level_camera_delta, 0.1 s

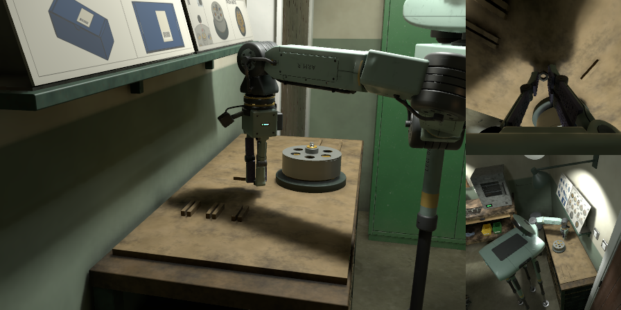R 52 331 1020, 0 100 0, -25 0 97, 16. Camera 1244, 0 27 96, 100 1 0

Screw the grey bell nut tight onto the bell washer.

R507464505500496500493
